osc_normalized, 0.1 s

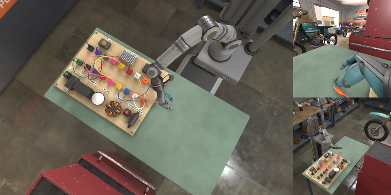R 524 -87 93, -17 68 -72, 97 24 0, 17, tips 13 19 104, 13 60 106, 6 37 63. Base. Camera 787 -82 1159, -20 -12 -97, -53 85 0

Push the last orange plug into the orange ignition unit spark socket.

[-0.005, -0.008, -0.086, 0.001, 0.000, -0.093, 0.59, 0.000, 0.000, 0.000, 0.000, 0.000, 0.000, 0.000, 0.000, 0.000, 0.000, 0.000, 0.000]
